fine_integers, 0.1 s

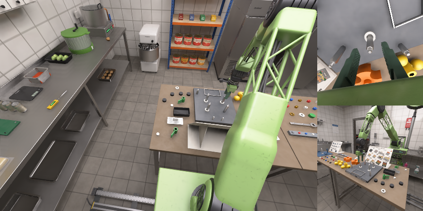R 821 -235 113, 0 0 -100, 99 -15 0, 48. Base. Camera 16 205 872, 64 9 -77, 13 -99 0
82069,-23489,11274,23797,20440,22,4807,0,0,0

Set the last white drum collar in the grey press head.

83054,-21037,14174,23815,20456,1,4807,4,-13,0
